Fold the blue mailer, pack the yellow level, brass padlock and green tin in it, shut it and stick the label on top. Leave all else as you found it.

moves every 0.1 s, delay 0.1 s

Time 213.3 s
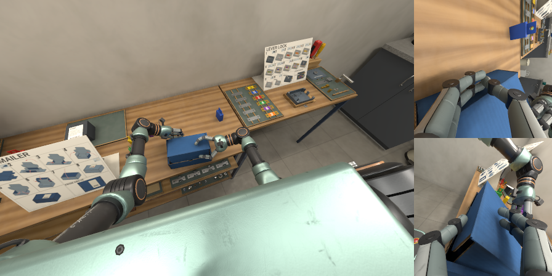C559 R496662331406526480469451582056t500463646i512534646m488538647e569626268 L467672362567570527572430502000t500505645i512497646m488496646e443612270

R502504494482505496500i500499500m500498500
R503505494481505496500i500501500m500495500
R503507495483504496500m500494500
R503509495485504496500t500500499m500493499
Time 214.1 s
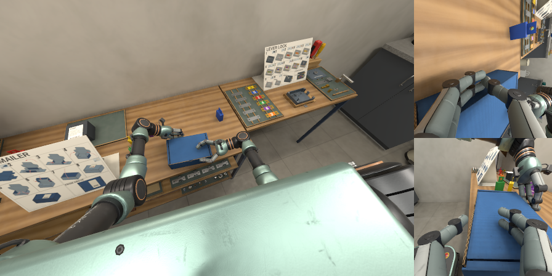C559 R498667329406526480477490597054t500464645i512535646m488535647e569626267 L468672362567570527572430503000t500505645i512497646m488497646e443612270

R501503498
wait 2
Rm500494500
R502500497 L500498500
R503488498 L498493502
R506475500499501499500 L495486504
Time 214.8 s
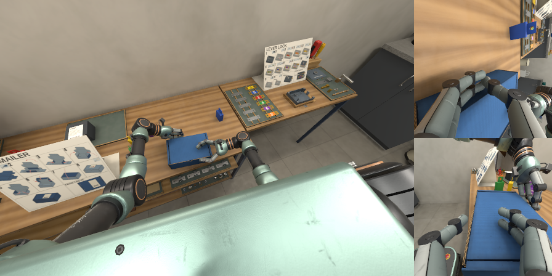C559 R498667329405526480477490597054t500464646i512535646m488535647e569626267 L468672362567570527572430503000t500505645i512497646m488497646e443612270

R513468506503504497500m500500499 L492482506
R523470512506509495500m500501500 L492481505501500500500
R534476521508512494500t500504499i500497500m500499500 L494484501502500499500
R543482527509514493500t500503500i500498500m500502501 L496486496504501499500
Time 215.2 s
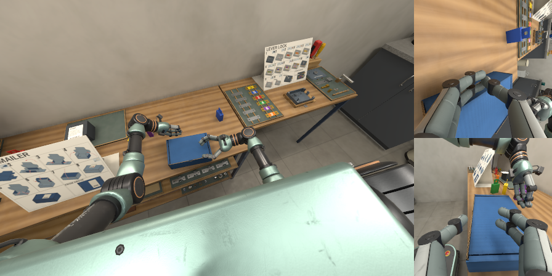C559 R503656332406531487483488598052t500464646i512535646m488530646e577625263 L465666364567569527572430502000t500505645i512497646m488497646e442611271

R548488531509514493500t500505499i500496500m500498500 L495487491505501499500
R548493531509514494500t500503500m500499500 L493486488505501500500
R547495532509513494500t500503500m500497500 L491486486505501499500
R547495532509513494500t500501500m500500501 L490486485506501499500
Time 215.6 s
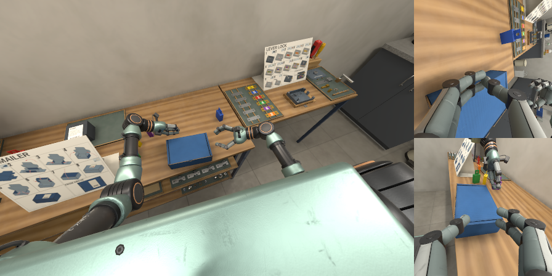C559 R522651345409541510501476597045t500469645i512531646m488530646e596619263 L462660361568567531571430497000t500505645i512497646m488497646e441614266

R548496532509514493500i500499500m500501500 L489487485506501499500
R547497530508515493500t500502500i500497500m500498500 L490487485505501500500
R548497530508515493500t500503500i500498500m500497499 L490487485505501500500
R549497531509515493500t500502500i500497500m500498500 L490487484505500500500
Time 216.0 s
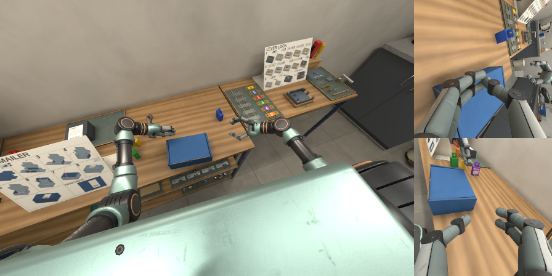C559 R543650360418546533516464592043t500470645i512530646m488529647e611610265 L458655356568564535571430491000t500505645i512497646m488497646e439619258

R548497530509515492500t500503500i500497500m500496500 L490488484505500500500
R547497529509516492500m500498500 L490488485505500500500
R548496529509516492500t500502500 L490488485506501500500
R548496528509515492500t500507499i500495499m500495499 L490487485506501500500
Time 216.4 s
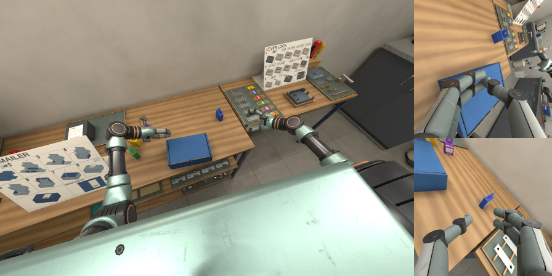C559 R564649374433549556531450581036t500473645i512527646m488526647e620601266 L454650350568562540571431486000t500505645i512497646m488497646e435622250

R542496524508513493500t500500501i500499500m500499500 L490487485505500500500
R536497520507512495500m500501500 L490488484505500501500
R520497510504507497500 L491490486504500501500
R506498502t500498500 L493491489504500500500
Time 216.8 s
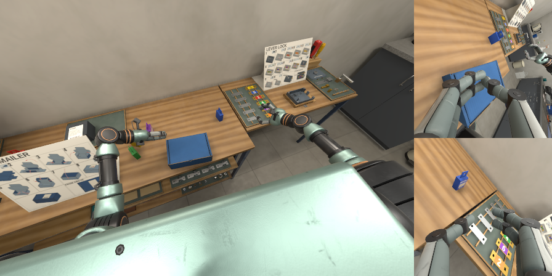C559 R583648385450547573540438568032t500475645i512524646m488524646e624597268 L450644344567559544572433480000t500505645i512497646m488497646e431623242

L495494493
hold
R499499499
hold
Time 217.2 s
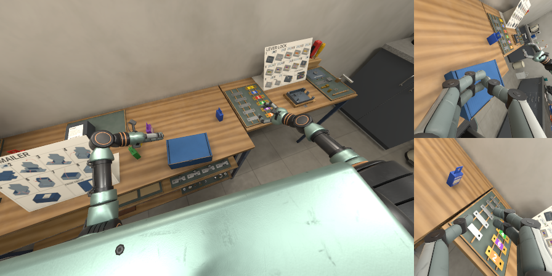C559 R585648387452547574541437566035t500474646i512525646m488525646e624596268 L448642341567558546572434478000t500505645i512497646m488497646e429624239

hold
hold
L499499498
R498498498
hold
